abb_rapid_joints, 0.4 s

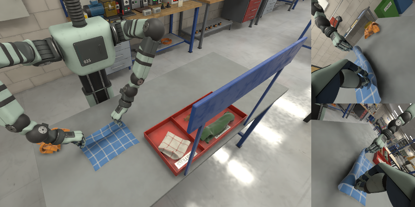R joints 126 32 -6 112 -22 -24 -107, 394 -238 97, -1 -1 -100, 8 100 -1, 0, tips 14 30 106, 18 42 105, 4 42 107, -11 38 102. L joints 113 5 29 116 -8 11 -76, 368 -26 80, 0 -1 -100, -17 99 -1, 0, tips 12 -38 104, 20 -46 107, 4 -33 103, -10 -38 102. Torso joints 836. Base. Camera 922 -155 770, -58 39 -72, 57 82 -1
T_ROB_R: MoveAbsJ [126.5,32.4,-6.2,111.9,-21.6,-23.6,-107.5], vmax, fine, tool0;
T_ROB_R: g_MoveTo 0.0;
T_ROB_R: Set_thumb [13.6,30.3,106.0];
T_ROB_R: Set_index [17.6,41.8,105.4];
T_ROB_R: Set_middle [4.4,41.6,107.0];
T_ROB_R: Set_ring [-10.8,37.7,101.9];
T_ROB_L: MoveAbsJ [112.8,5.3,29.1,116.2,-7.7,10.6,-76.3], vmax, fine, tool0;
T_ROB_L: g_MoveTo 0.0;
T_ROB_L: Set_thumb [12.2,-37.6,104.3];
T_ROB_L: Set_index [19.7,-46.1,106.7];
T_ROB_L: Set_middle [3.7,-33.3,102.8];
T_ROB_L: Set_ring [-10.4,-37.9,102.5];
Set_torso [835.7];
Set_base [0.0,0.0,0.0];

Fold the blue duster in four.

T_ROB_R: MoveAbsJ [125.1,31.8,-4.8,110.0,-21.7,-24.0,-106.3], vmax, fine, tool0;
T_ROB_R: Set_thumb [16.8,64.7,89.2];
T_ROB_R: Set_index [15.5,22.4,95.6];
T_ROB_R: Set_middle [4.4,29.0,99.7];
T_ROB_L: MoveAbsJ [111.5,5.4,28.3,114.2,-8.4,9.6,-77.2], vmax, fine, tool0;
T_ROB_L: Set_thumb [16.7,-65.2,88.9];
T_ROB_L: Set_index [15.3,-24.3,96.4];
T_ROB_L: Set_middle [4.0,-29.8,100.3];
T_ROB_L: Set_ring [-10.4,-37.8,102.5];
Set_base [0.0,-0.1,0.0];
